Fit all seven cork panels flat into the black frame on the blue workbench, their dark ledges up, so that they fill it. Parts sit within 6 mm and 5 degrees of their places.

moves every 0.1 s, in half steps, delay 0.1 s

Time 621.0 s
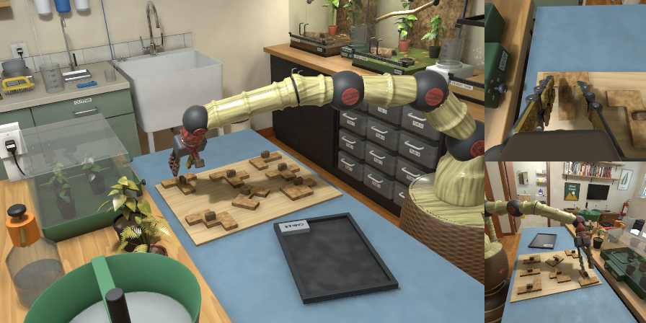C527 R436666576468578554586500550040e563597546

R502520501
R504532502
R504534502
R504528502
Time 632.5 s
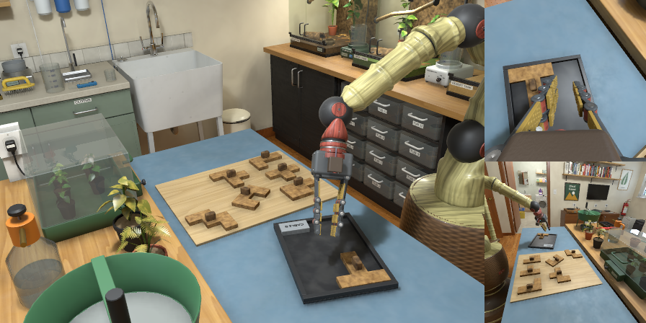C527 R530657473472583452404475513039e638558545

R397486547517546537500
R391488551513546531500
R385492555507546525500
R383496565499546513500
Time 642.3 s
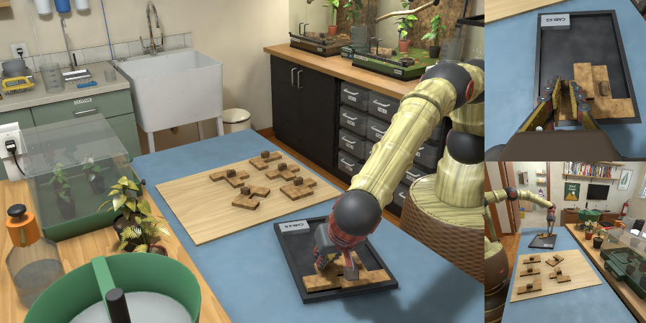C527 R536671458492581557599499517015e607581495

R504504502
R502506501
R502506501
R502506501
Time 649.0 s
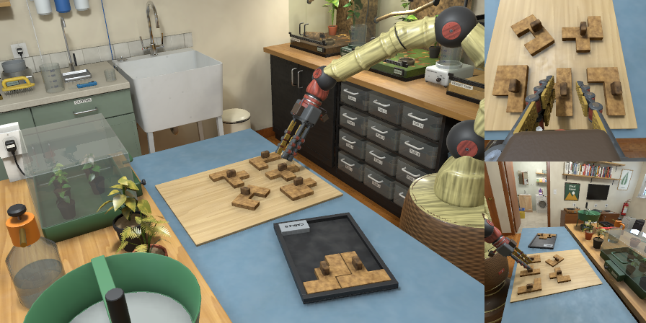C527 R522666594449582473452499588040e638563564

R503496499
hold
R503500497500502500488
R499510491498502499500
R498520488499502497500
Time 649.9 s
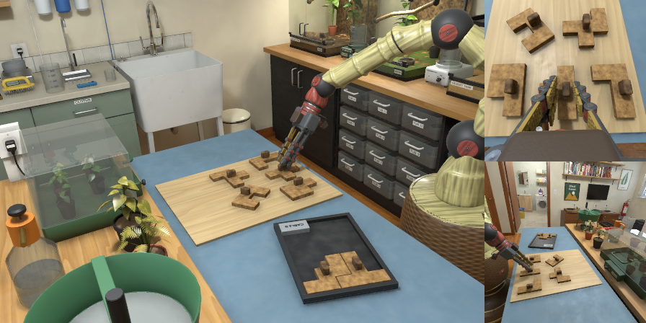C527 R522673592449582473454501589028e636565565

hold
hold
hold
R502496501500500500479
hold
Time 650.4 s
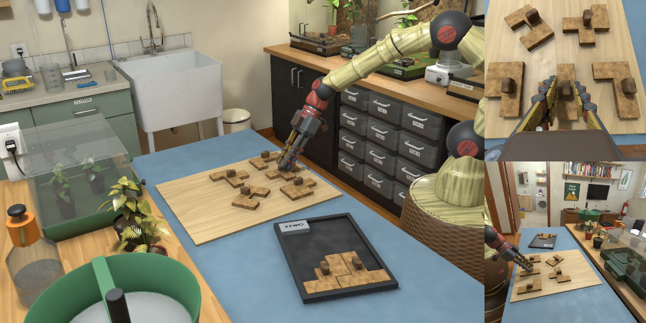C527 R522675593449582473454501589028e636565565

hold
hold
hold
hold
hold
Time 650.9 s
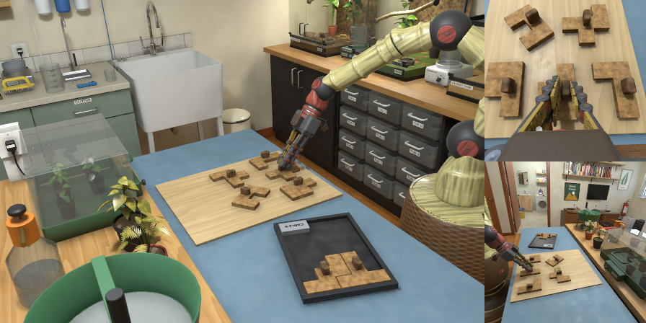C527 R522675593449582473454501589016e636565565

hold
hold
hold
R501492498
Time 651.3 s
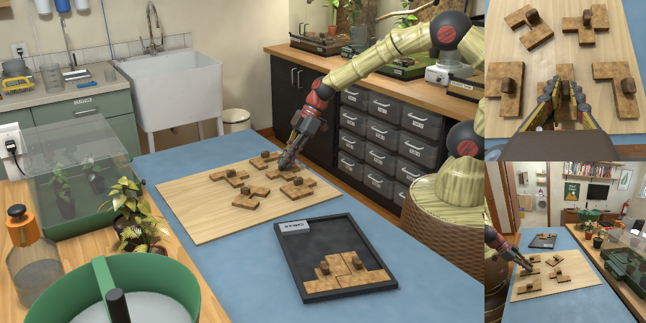C527 R522675593449582473454501589015e636565565

R503482499
R503468499
R502454501
R502450501
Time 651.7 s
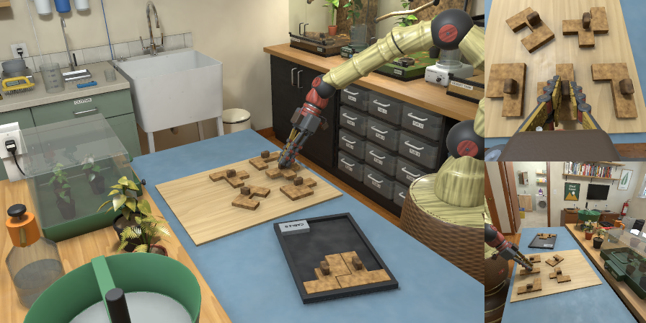C527 R522670592449582474454500589015e638564564

R502454501
R503468499
R501482498
hold
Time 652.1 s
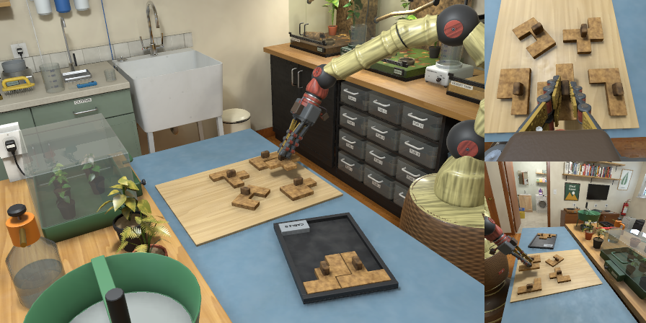C527 R522663592449582473454500589015e639561563

hold
hold
R503486488500496500500
R502478473500492500500
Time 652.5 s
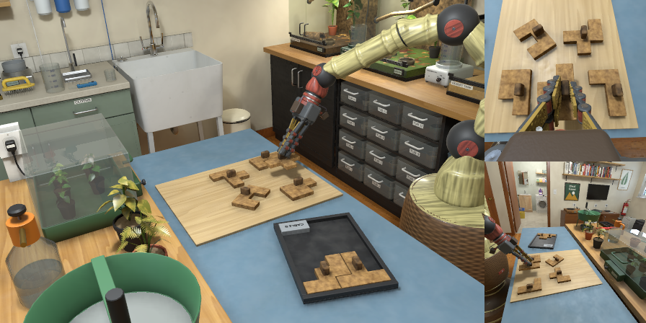C527 R522663592450582473453501588015e639561563

R503474445500484500500
R505482420500476500500
R502486393500468500500
R503488376499464502500
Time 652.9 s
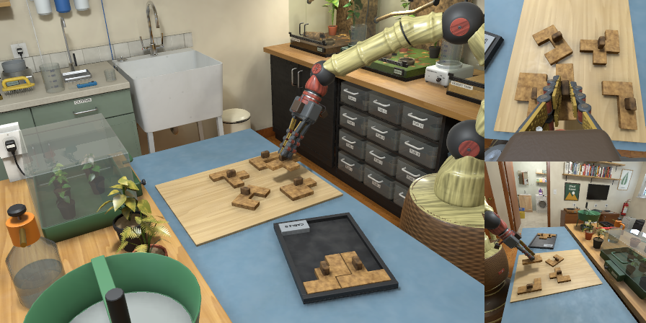C527 R522659577454582466441500581015e641560560

R503492365499460502500
R504494361499458502500
R503496361500458500500
R503496361498458499500
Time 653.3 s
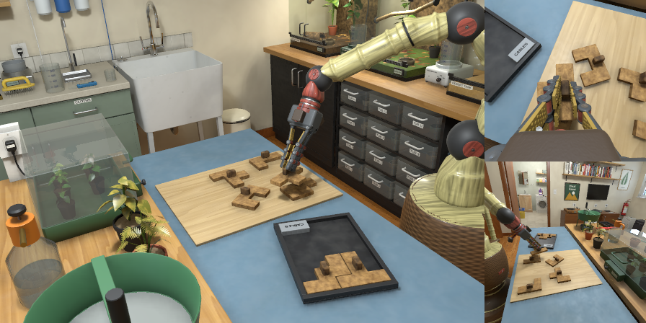C527 R522658546467583455419499558015e641560557

R504496361498458499500
R504496361497458501500
R504496361497458501500
R504496361497458501500
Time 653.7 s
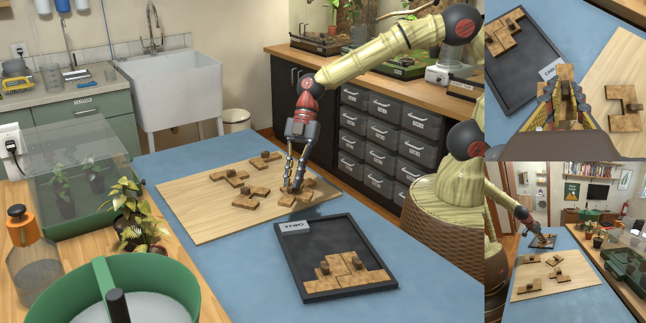C527 R523658521479583448407499536015e634560554

R504496361497458501500
R504498363497458501500
R504500363497460501500
R503502365497460501500
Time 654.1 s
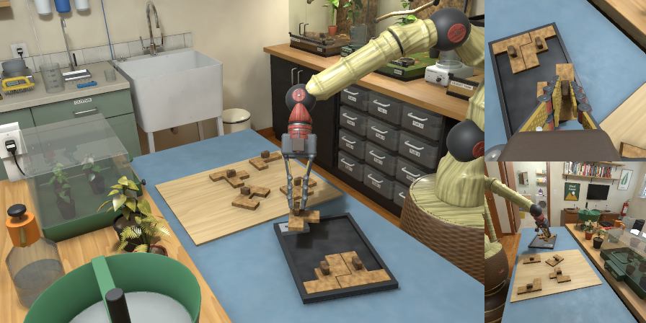C527 R524659490497583444400499505015e624562548

R503508376497464501500
R502516393497468501500
R502530427497478501500
R502542458497486501500
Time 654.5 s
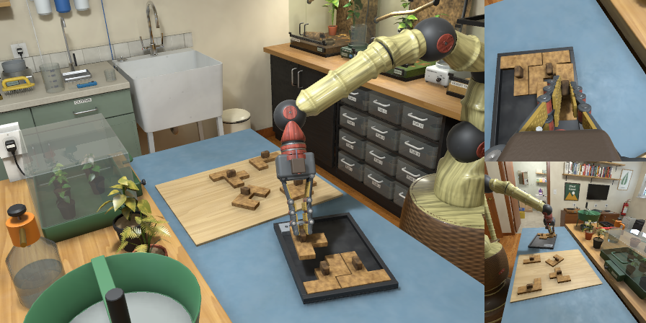C527 R524664471508583444401499485015e613566540

R502540486
R501530498
R501514503
hold
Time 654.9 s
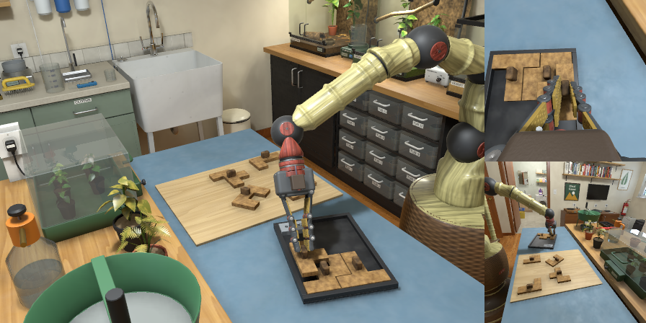C527 R524670470508582444401499484015e610569538

hold
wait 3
R503496503
hold
hold
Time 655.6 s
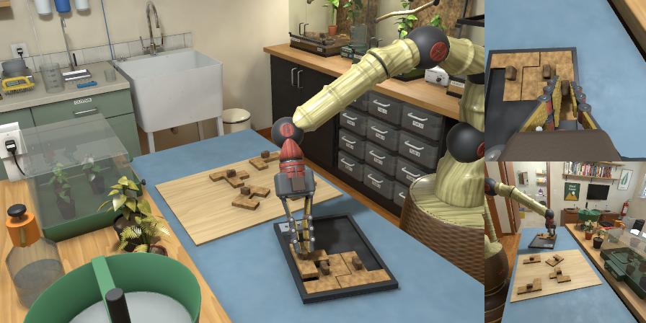C527 R524670470508582444401499484015e610569538

R501496503
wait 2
R502496501
R501496498499500497500
R501498498
R501502498
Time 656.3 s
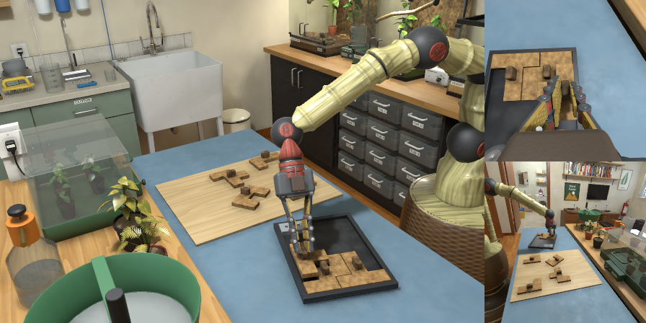C527 R524670469509582443401500484015e609570538

R502502501
R502502501500500500500
R501502503
R501504503
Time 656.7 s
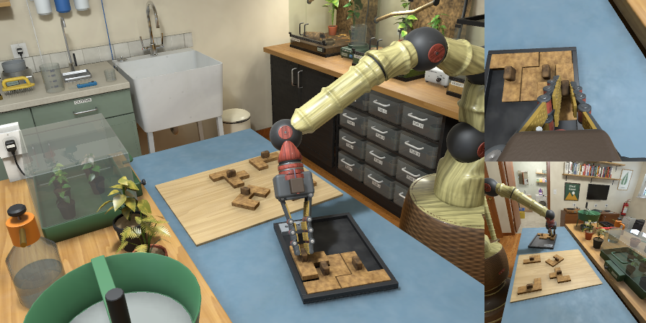C527 R524671469510582444401500484015e609570538

R502506501
R504506502
R502506501
R502504501
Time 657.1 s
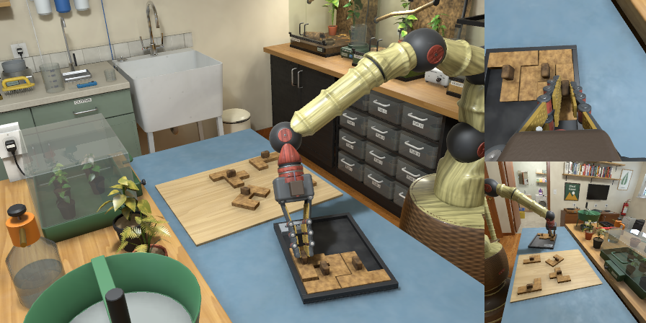C527 R524673469510582443401500484015e608571538

R502504501
R502504501
R502504501
R502502501
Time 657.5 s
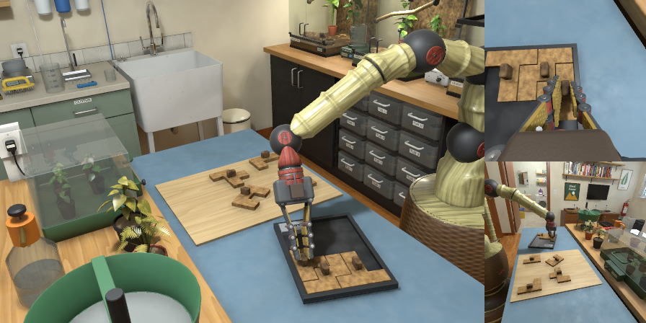C527 R524675469510582443401501484015e608571537

R502502501
R502496501
hold
hold
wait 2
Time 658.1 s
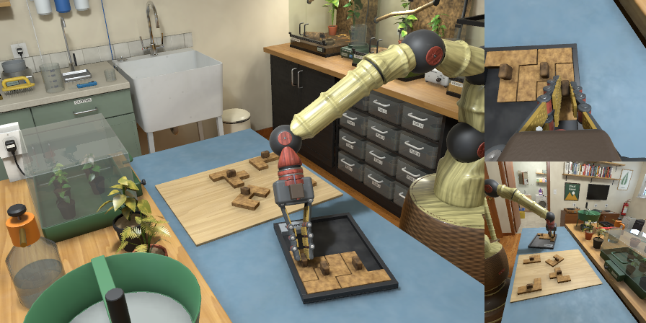C527 R524675469510582443401501484015e608571537

hold
R503496503500500500512
hold
hold
R502496501
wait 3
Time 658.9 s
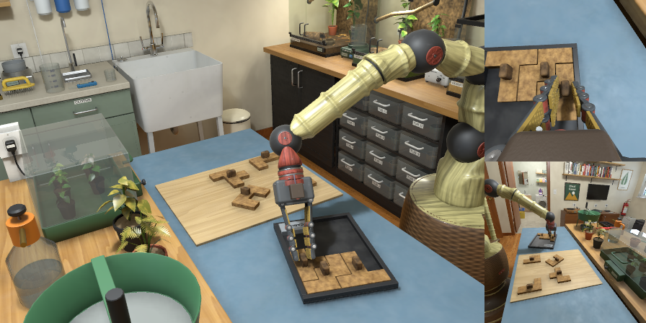C527 R524675469510582443401501484027e608571537

hold
R501490503
R501474503
R498452506501502503500
R493432512502506505500
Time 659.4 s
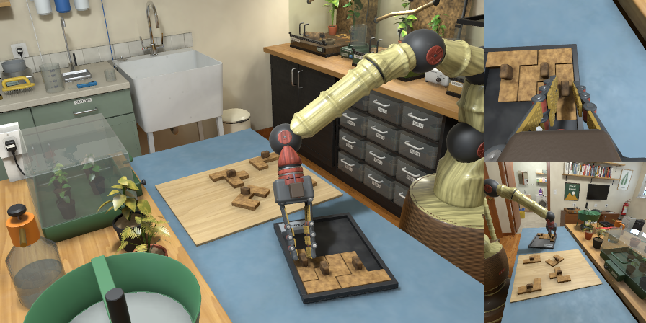C527 R523670469509582444401500484027e609570538

R479426524506514511513
R460436544511526522500
R447454561515536532500
R446470569517540537500
